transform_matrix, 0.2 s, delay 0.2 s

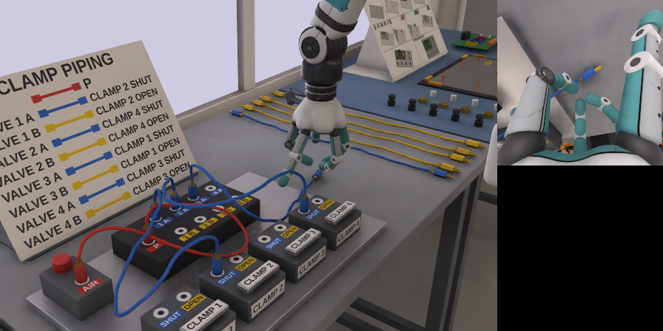R 550 -34 40, 0 0 -100, -95 -30 0, 18, tips 0 -17 133, 108 -35 134, 10 14 132, -10 14 132, -110 -36 132. Base. Camera -2 843 558, 57 -69 -45, -77 -64 -1
matrix: 0.299 -0.954 -0.002 0.550 -0.954 -0.299 0.000 -0.034 -0.001 0.002 -1.000 0.040; gripper: 0.018; thumb: 0.000 -0.017 0.133; index: 0.108 -0.035 0.134; middle: 0.010 0.014 0.132; ring: -0.010 0.014 0.132; little: -0.110 -0.036 0.132
base: 0.000 0.000 0.000

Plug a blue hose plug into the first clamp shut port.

matrix: 0.295 -0.956 -0.001 0.550 -0.956 -0.295 -0.002 -0.033 0.002 0.001 -1.000 0.036; index: 0.112 -0.036 0.129; middle: 0.009 0.014 0.132; little: -0.114 -0.036 0.128
